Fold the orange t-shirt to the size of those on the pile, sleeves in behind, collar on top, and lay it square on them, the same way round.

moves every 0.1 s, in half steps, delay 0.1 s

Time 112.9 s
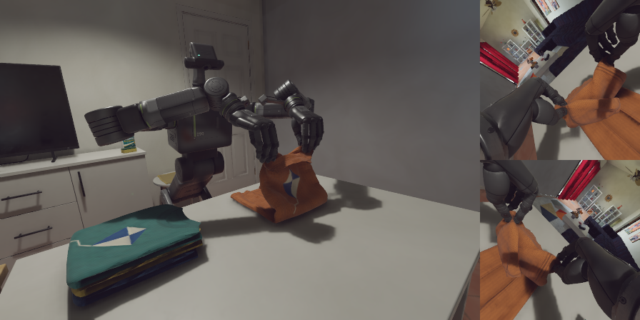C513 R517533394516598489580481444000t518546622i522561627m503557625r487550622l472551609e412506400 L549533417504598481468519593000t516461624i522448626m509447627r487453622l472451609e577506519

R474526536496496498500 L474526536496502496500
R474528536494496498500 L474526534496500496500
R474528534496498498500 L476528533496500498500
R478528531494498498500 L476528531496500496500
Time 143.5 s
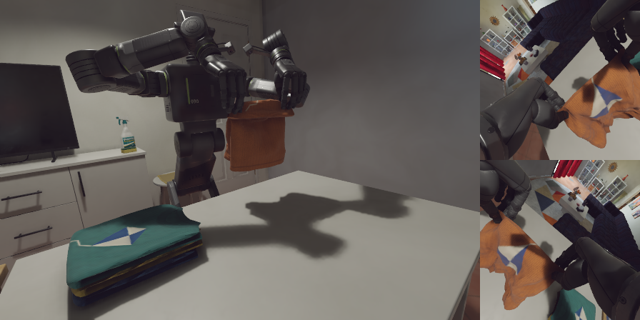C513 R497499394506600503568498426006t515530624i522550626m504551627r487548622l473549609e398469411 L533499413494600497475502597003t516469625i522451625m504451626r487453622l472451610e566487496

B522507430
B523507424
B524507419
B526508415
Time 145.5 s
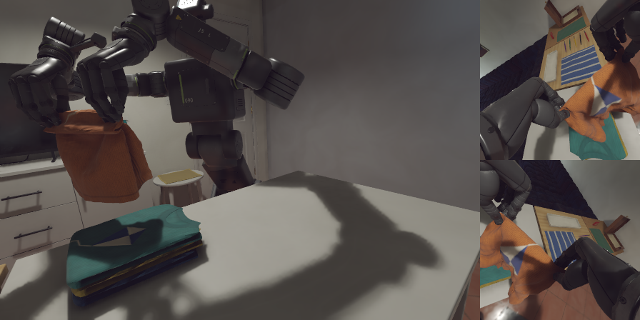C513 R403499370506600498492498400006t511530624i522549625m504551627r487549622l473549609e350469453 L442499356494600502554502584002t519469625i522450626m504453626r487453622l472451610e527487390

hold
hold
hold
hold
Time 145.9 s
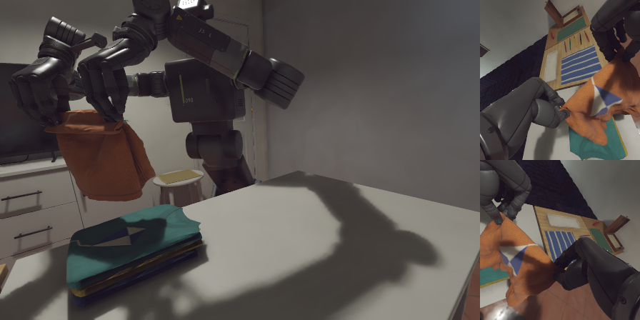C513 R403499370506600498492498400006t511530624i522549625m504551627r487549622l473549609e350469452 L442499356494600502554502584002t519469625i522450626m504453626r487453622l472451610e527487390

hold
hold
hold
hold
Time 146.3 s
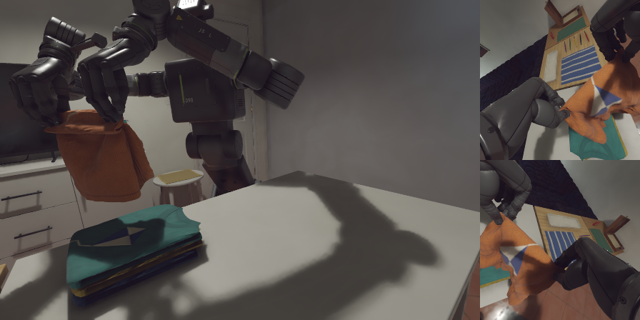C513 R403499370506600498492498400006t511530624i522549625m504551627r487549622l473549609e350469452 L442499356494600502554502584002t519469625i522450626m504453626r487453622l472451610e527487390

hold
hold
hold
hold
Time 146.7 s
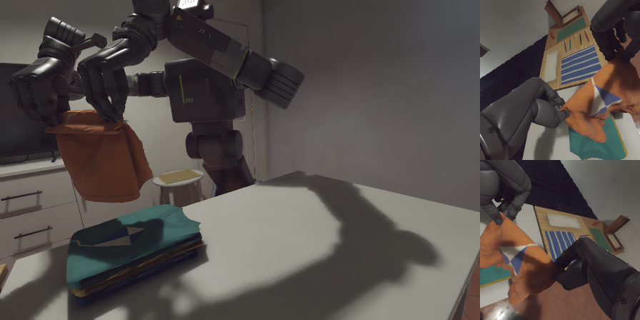C513 R403499370506600498492498400006t511530624i522549625m504551627r487549622l473549609e350469452 L442499356494600502554502584002t519469625i522450626m504453626r487453622l472451610e527487390

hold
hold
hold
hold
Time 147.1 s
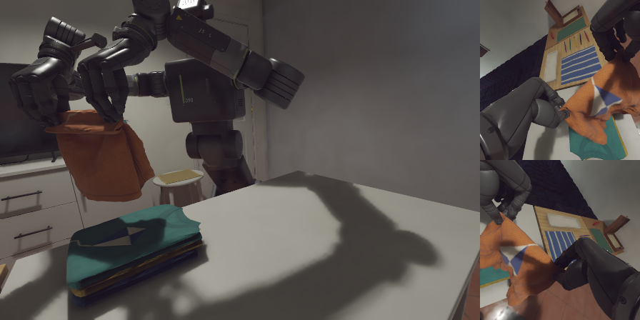C513 R403499370506600498492498400006t511530624i522549625m504551627r487549622l473549609e350469452 L442499356494600502554502584002t519469625i522450626m504453626r487453622l472451610e527487390

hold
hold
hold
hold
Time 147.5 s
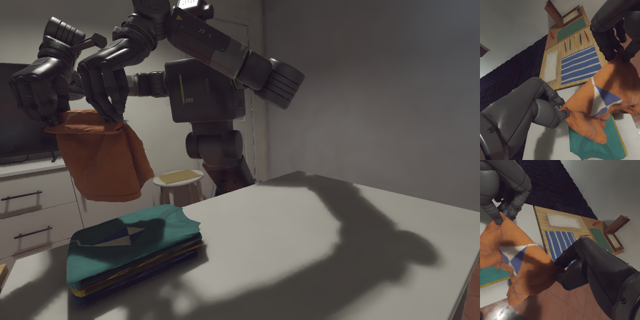C513 R403499370506600498492498400006t511530624i522549625m504551627r487549622l473549609e350469452 L442499356494600502554502584002t519469625i522450626m504453626r487453622l472451610e527487390

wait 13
R504498504500502500500 L502498502500502500500
R506498504500504500500 L504498502500504500500
R512498505500506500500 L510498499500506500500
R514498507 L512498499500506500500
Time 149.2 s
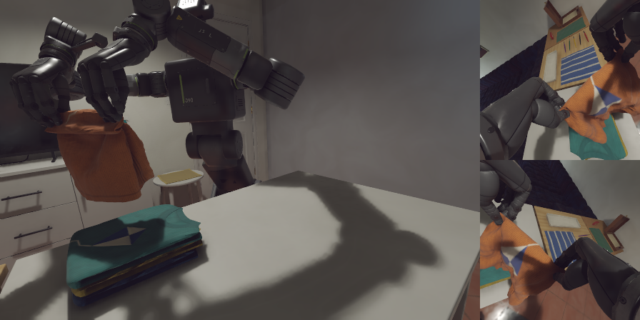C513 R404499370507600498491498400006t511530624i522549625m504551627r487549622l473549609e350469452 L442499356494600502555501584002t519469625i522450626m504453625r487453622l472451610e528487390

R519500511500506500500 L516500499500508500500
R521500511500506500500 L518500499500510500500
R525500513500508500500 L520500499500510500500
R529500512500510500500 L522500497500512500500
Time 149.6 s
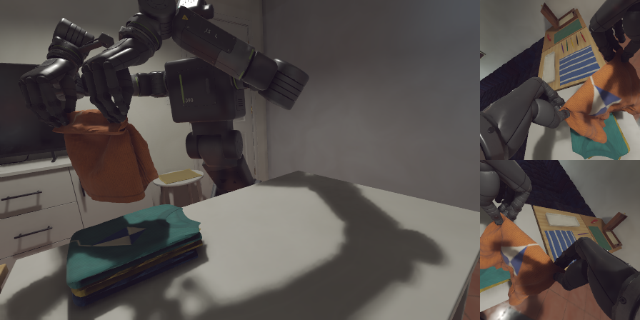C513 R408500371507600497486498401006t511530624i522549625m504551627r487549622l473549609e351469450 L445500356494600503560501580002t519468625i522450626m504453625r487453622l472451610e532488391

R533502514500510500500 L524502497500512500500
R535502514498510500500 L528502496500514500500
R537502516498510500500t509542480 L528502496500516500500
R539502518500512498500 L528500496500516500500
